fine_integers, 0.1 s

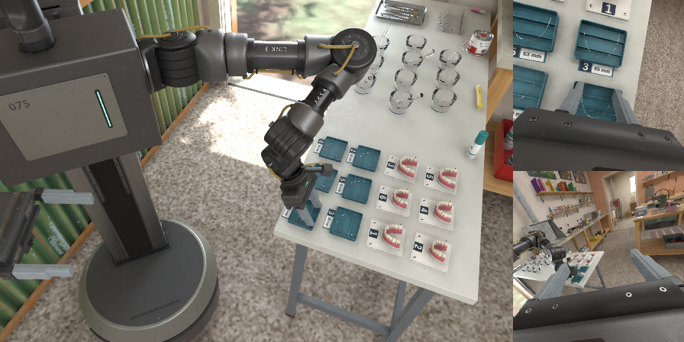R 445 -2 361, 36 93 -7, 93 -37 -5, 110. L 354 489 19, 34 32 -88, 70 -72 0, 52. Camera 837 130 863, -60 25 -76, 38 92 0
44475,-154,36088,-15549,-10035,-13984,11000,35380,48908,1906,-26758,-10850,-6664,5204

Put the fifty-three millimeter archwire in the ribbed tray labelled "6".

44464,-152,36063,-15548,-10036,-13986,11000,35341,48878,1896,-26763,-10847,-6663,5912
